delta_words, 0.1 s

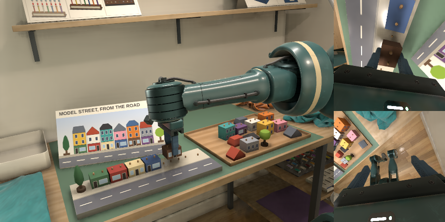R 722 192 1034, -12 99 -1, 99 12 4, 110. L -15 440 873, 0 100 -1, -43 1 90, 43. Base. Camera 1290, -2 32 95, 100 7 0

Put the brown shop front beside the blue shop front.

R right 0 L left 1 down 5 near 1 tipaway 0 close 10 B500500500
